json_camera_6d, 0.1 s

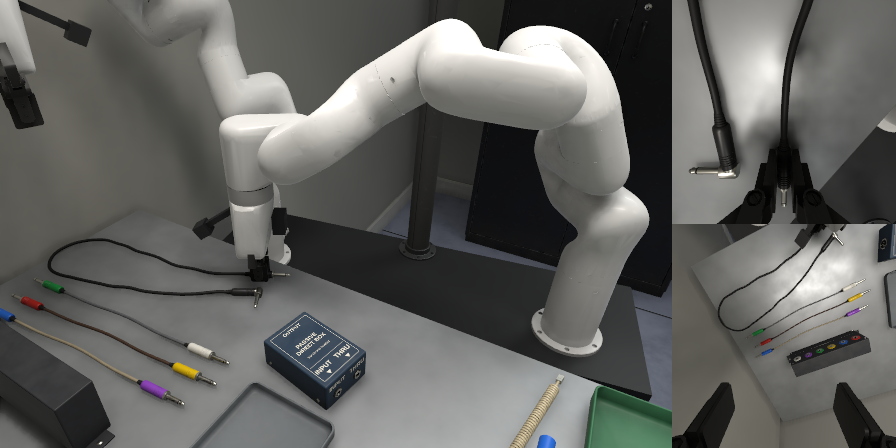R -417 -155 622, 1 84 54, 60 43 -68, 89. L -141 79 867, 1 84 54, 4 -54 84, 13. Camera 557, 0 -84 -54
{"right": {"position": [-0.417, -0.155, 0.622], "rotation": [0.802, -0.325, 0.501, 0.597, 0.428, -0.678], "gripper": 0.089}, "left": {"position": [-0.141, 0.079, 0.867], "rotation": [-0.999, -0.015, 0.036, 0.038, -0.537, 0.843], "gripper": 0.013}}

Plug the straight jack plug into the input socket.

{"right": {"position": [-0.417, -0.155, 0.622], "rotation": [0.802, -0.325, 0.501, 0.598, 0.428, -0.678], "gripper": 0.089}, "left": {"position": [-0.140, 0.066, 0.859], "rotation": [-0.999, -0.015, 0.036, 0.038, -0.537, 0.843], "gripper": 0.000}}
